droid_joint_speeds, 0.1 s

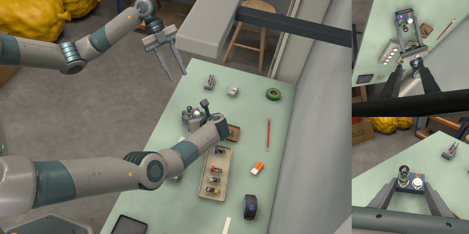R joints 56 -1 -49 30 -89 59 -80, 773 99 862, 9 77 -63, 99 -13 -1, 69. L joints 45 19 -12 87 -109 98 111, 711 139 1077, 17 -73 -67, 96 -4 28, 40. Torso joints 826. Camera 275 -699 1942, 30 58 -76, 91 -42 4

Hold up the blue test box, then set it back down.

[-0.01, 0.01, 0.00, 0.02, 0.00, 0.00, 0.01, 0.26, 0.00, 0.00, 0.00, 0.00, 0.00, 0.00, 0.00, 0.68, 0.000]
